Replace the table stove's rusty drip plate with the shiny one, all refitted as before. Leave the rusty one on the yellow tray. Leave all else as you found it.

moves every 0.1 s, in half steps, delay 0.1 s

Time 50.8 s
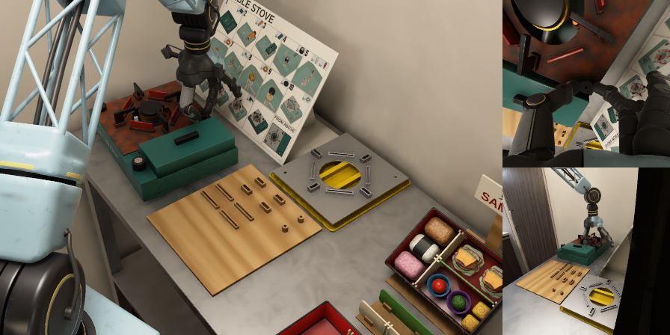C541 R474713543501600499555500584023t500475675i530611668m500522678r470611667e451570456

R500500500500594500500t500499500m500501500
R500500500500600498500t500498500m500501500
R500500500500586498500t500502500i500511491m500497499r500511491
R500500500500552500500t500506499i500507495m500491498r500507495
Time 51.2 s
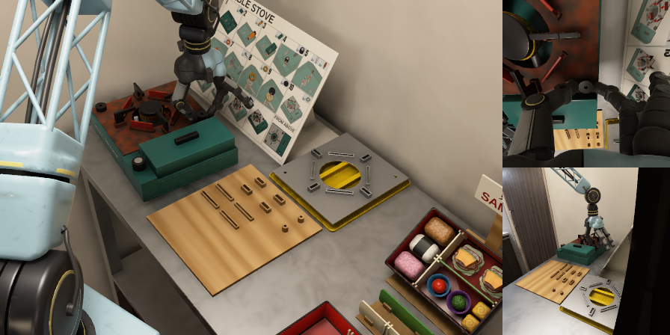C541 R474713543501600499595499530027t500473676i530613666m500523678r470613666e442572458

R502500498500506500500t500509498i500497502m500487496r500497502
R502500498500452500500m500488496
R500500498500414500500t500509497i500492506m500488496r500492506
R500500498500402502500i500492505r500492505
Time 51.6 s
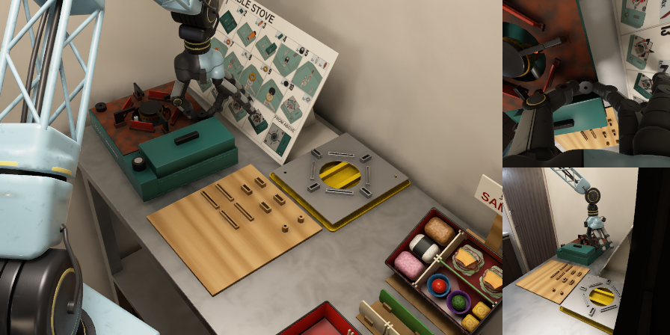C541 R474713543501600499595499531021t500476676i530614665m500520677r470615665e443572458

R500498498500404502500t500507498m500490497
R500498498500432500500t500502499i500499500m500496499r500500499
R500498498500470500500t500499500i500505497m500500499r500505497
R500500498500526500500m500501500
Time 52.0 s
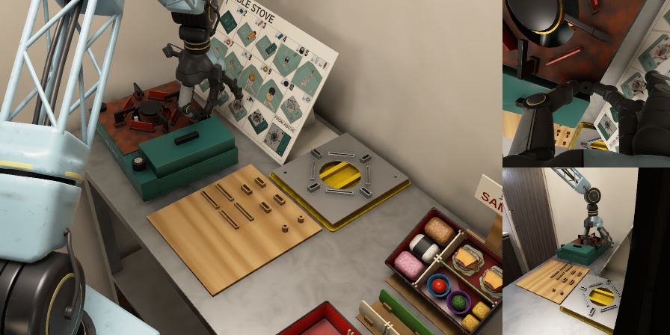C541 R474713543501600499557500582022t500476675i530607670m500521678r470608669e452570456

R502500500500574500500t500499500
R500500500500594500500t500498500
R498500500500598500500t500497500m500501500
R500500500500580498500t500503499i500511492m500496499r500510492
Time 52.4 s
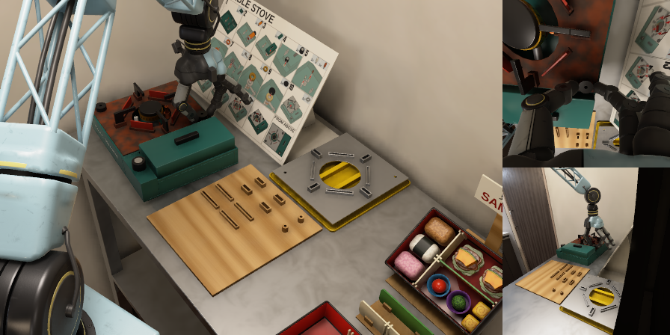C541 R474713543501600499585500552026t500474676i530613666m500523678r470613666e447571457

R500498500500546498500t500507498i500505496m500491497r500505496
R500500500500518500500t500510498i500496503m500487496r500495503
R500500500500504500500t500508498i500492506r500492506
Ri500492506r500492505
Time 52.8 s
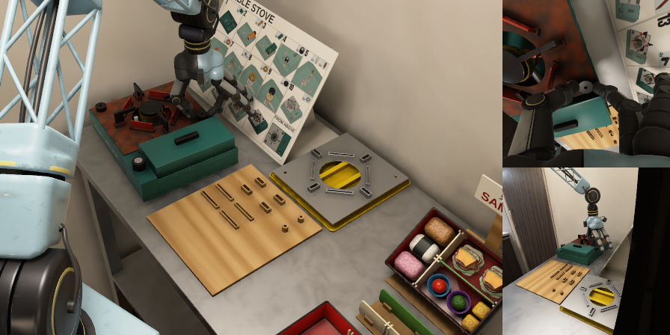C541 R474713543501600498599499514021t500476675i530615664m500520677r470615664e441572459

Ri500492505r500492505
Ri500492505r500492505
R500500500500478500500i500492505r500492505
R500500500500438500500i500492504r500492504
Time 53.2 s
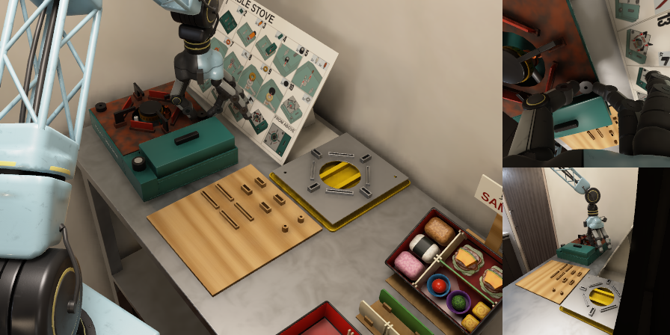C541 R474713543501600499599499516021t500476675i530606671m500520677r470605671e442572458

R500500498500410502500i500494503r500492504
R500500498500402502500i500495502r500493504
R500500498500408502500t500505499m500492498r500497502
R500498498500440500500t500501499i500501500m500498499r500502499
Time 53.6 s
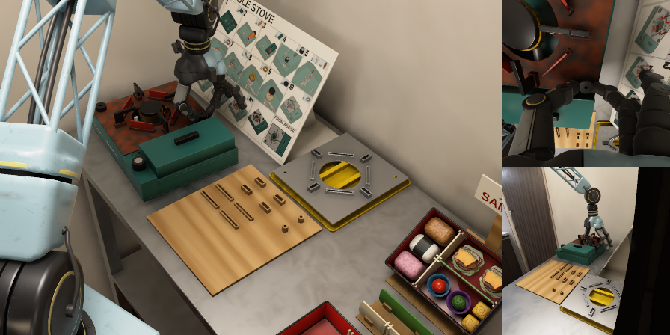C541 R474713543501600499575500567021t500476675i530599674m500521677r470597675e449571457

R500500500500482500500t500499500i500503499m500500499r500504497
R500500500500538500500t500499500m500500499r500504498
R500500500500580500500t500499500m500501500
R500500500500598500500t500498500
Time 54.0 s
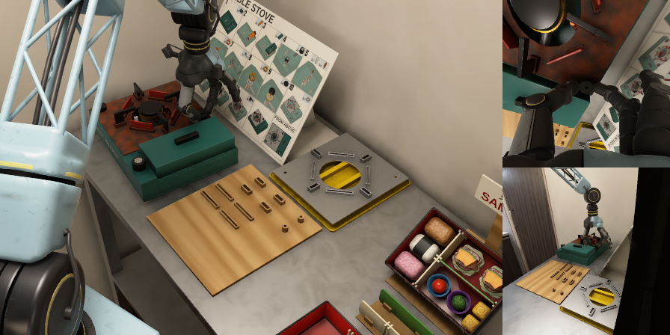C541 R474713543501600499570500571024t500475675i530601674m500523677r470600673e448571457

R500500500500598498500i500514491m500501501r500515491
R502500500500572498500t500503500i500522485m500495499r500522485
R500498500500538500500t500507498i500513491m500491497r500513492
R500500498500486500500t500509498i500497502m500488496r500496503
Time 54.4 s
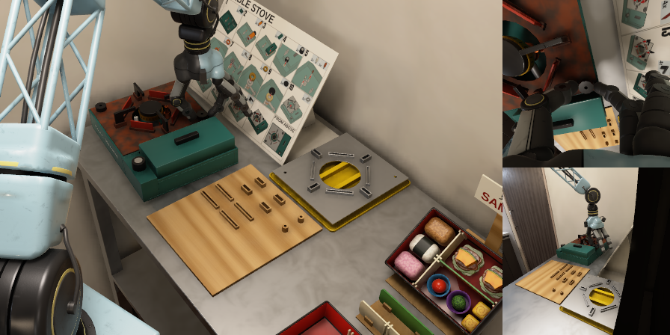C541 R474713543501600498598499521026t500474675i530612667m500523678r470613666e442572458

R500500498500432500500i500492506r500492506
R500498500500406502500i500492505m500489497r500492506
R502498500500400502500t500507498i500492505r500492505
R500498498500414500500t500504499i500497502m500493498r500496502
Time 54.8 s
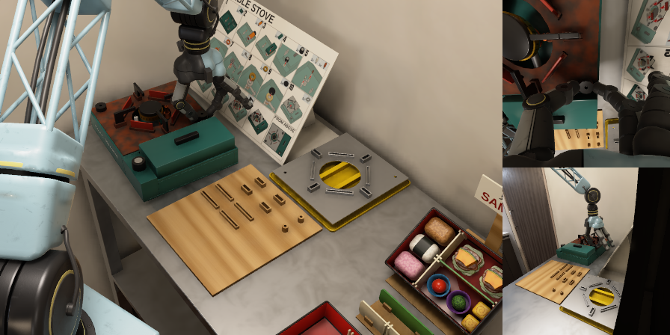C541 R474713543501600499584500555021t500476675i530610668m500521677r470611668e447571457

R500500498500448500500t500501500i500503498m500499500r500502498
R500500500500494502500t500499500i500505497m500501500r500506496
R500500500500548500500r500505497
R500500500500584498500t500499500m500501500
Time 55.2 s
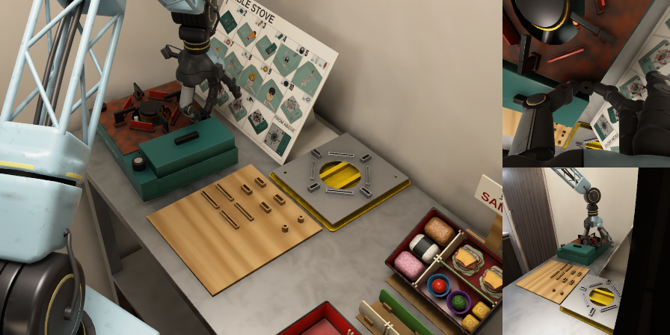C541 R474713543501600499556500583023t500476676i530609669m500522678r470609669e452570456

R498500500500598498500t500499499
R502500500502596500500t500501500i500513489m500499500r500513490
R502500500502566500500t500504499i500511492m500493498r500510492
R500498500500528500500t500507498i500501499m500489496r500501499
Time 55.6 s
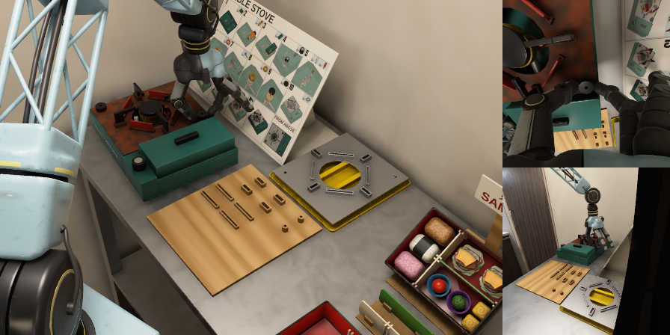C541 R474713543501600499597499523026t500474675i530617663m500523678r470618663e442571458

R500500500498474500500t500509498i500492506m500488496r500493506
R500500498500426500500i500492506r500492506
R500498498500404500500i500492505r500492506
R500498498500400502500i500492505r500492505
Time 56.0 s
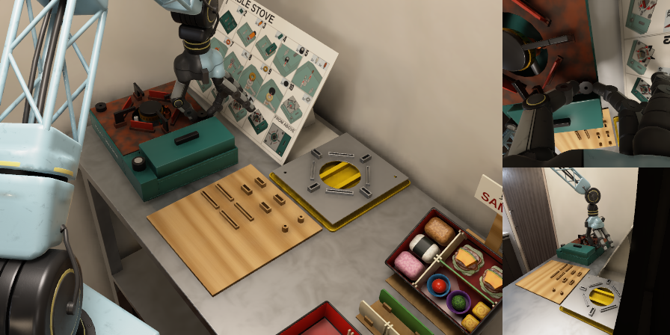C541 R474713543501600499591499541021t500476675i530614666m500521677r470615665e445571458

R500500500500420502500t500503499i500498502m500494498r500498501
R502500500500454500500t500499500i500504497m500499500r500504497
R500500500500504500500m500500499r500506496
R500500500500558500500t500499500m500501500
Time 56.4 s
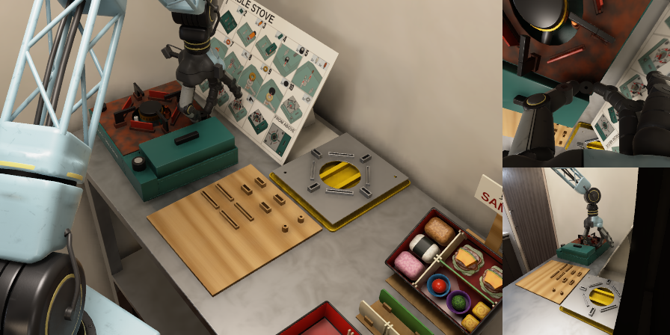C541 R474713543501600499554500584022t500476676i530610668m500521677r470610668e452570456

R500500498500590500500t500499500i500502499
R500500500500600498500t500498500m500501500
R500500500500592498500t500501500i500511492m500499500r500510491
R500498500500558500500t500505499i500507495m500494499r500507494
